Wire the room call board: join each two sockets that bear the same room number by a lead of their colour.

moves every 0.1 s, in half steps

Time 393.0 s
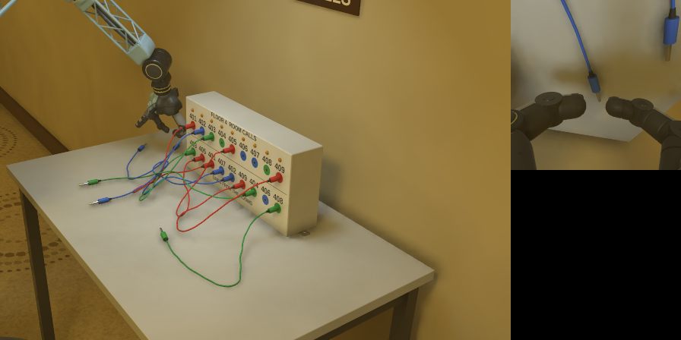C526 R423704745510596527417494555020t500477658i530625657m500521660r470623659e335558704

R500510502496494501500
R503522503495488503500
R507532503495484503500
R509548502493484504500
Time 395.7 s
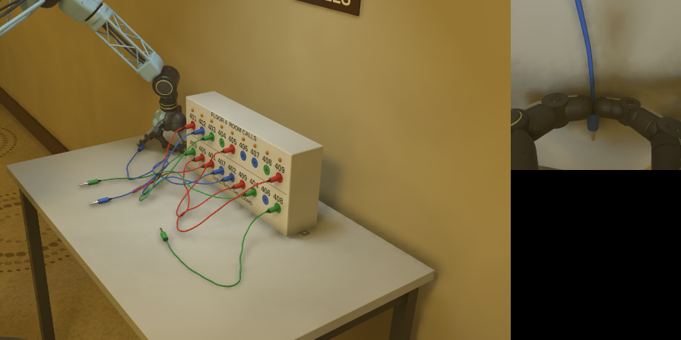C526 R424721746504598521410494543000t500484656i530621660m500507658r470616665e341574708

Rt500507498i500492506m500489494r500495504
Rt500505499i500491507m500493497
Rt500503500m500496499r500503498
Rt500502500i500497503m500497499r500505496
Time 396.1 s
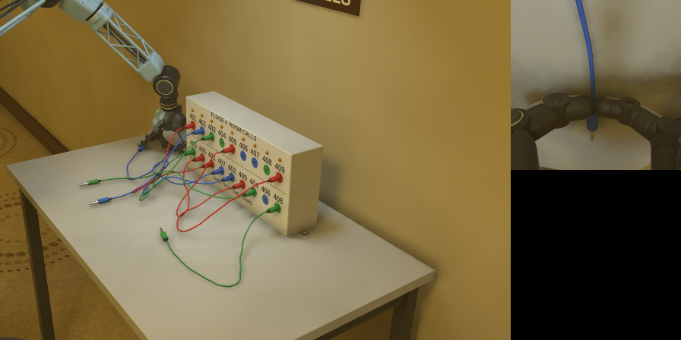C526 R424720747502598521410493543000t500485656i530617664m500508659r470610669e342574708

Ri500499501r500506496
Ri500500499r500506495
hold
R500502500i500500499
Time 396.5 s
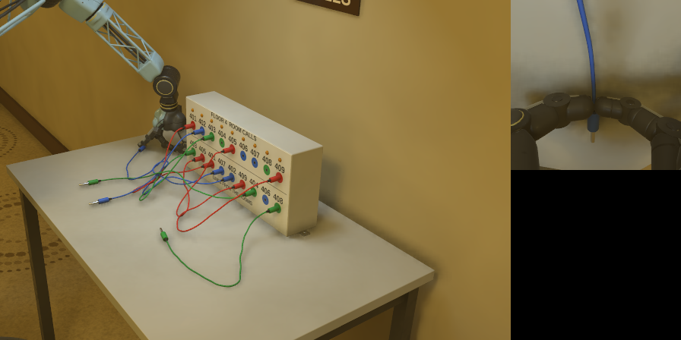C526 R424720746503598521410493543000t500485656i530617664m500508659r470615665e342574708

R502496500r500499501
R502486500
R502472500
R500460500t500503499m500495498r500500499
